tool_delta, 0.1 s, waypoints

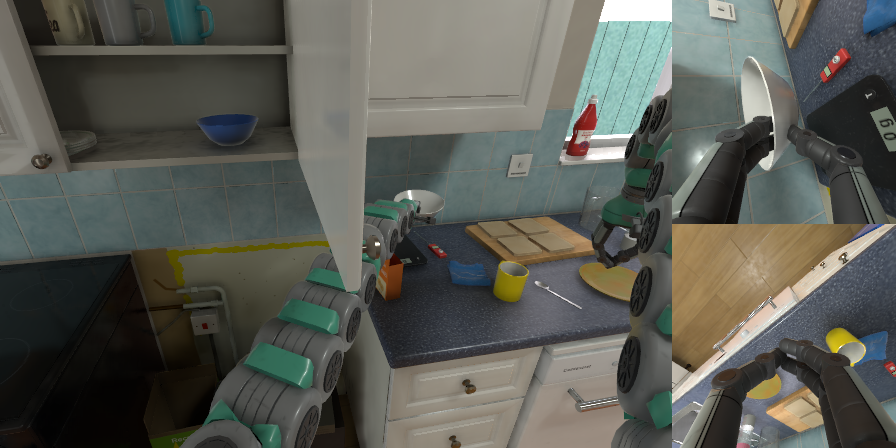R 572 399 619, 7 99 12, -90 2 44, 0, tips 0 -6 144, 12 3 146, -12 3 146. L 225 452 936, 39 39 83, -20 92 -34, 0, tips 0 10 144, 12 -5 146, -12 -5 146. Camera 1521, 0 46 89, 100 0 0

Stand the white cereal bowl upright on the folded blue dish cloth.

R500499500t500501499i500499500m500500499 L596527499497510504500t500476487i500525484m500523487
